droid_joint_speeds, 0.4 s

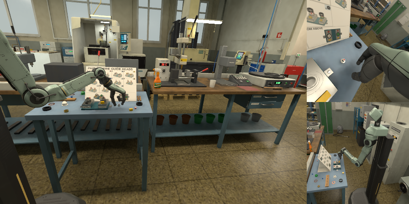R joints 54 12 98 -11 -75 18, 407 -477 909, 0 0 -100, 31 -95 0, 19, tips 19 29 149, 20 83 150, 8 52 90, -14 48 79. Torso joints 733. Base. Camera -602 -560 1320, 92 -16 -37, -15 -99 5

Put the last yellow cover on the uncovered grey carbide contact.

[0.19, 0.19, -0.21, 0.04, 0.04, -0.06, 0.84, 0.000, 0.000, 0.000, 0.000, 0.000, 0.000, 0.000, 0.000, 0.000, 0.000, 0.000, 0.000, 0.000, 0.000, 0.000, 0.000]
